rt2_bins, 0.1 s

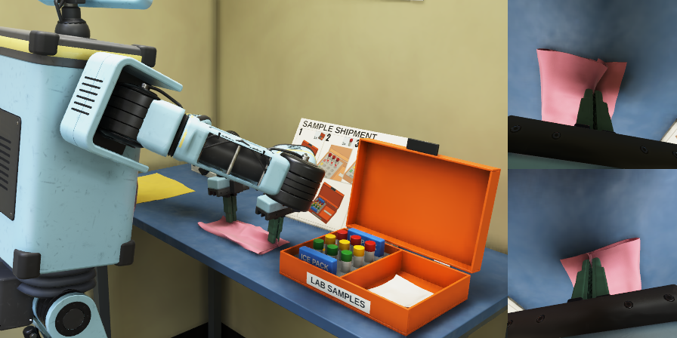R 462 -161 25, 0 14 -99, -100 0 0, 3. L 464 18 26, 0 -13 -99, 100 1 0, 2. Base. Camera -535 -1215 636, 63 72 -28, 76 -65 2

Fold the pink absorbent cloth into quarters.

0 128 128 129 127 124 128 250 127 128 129 128 125 128 252 128 128 128
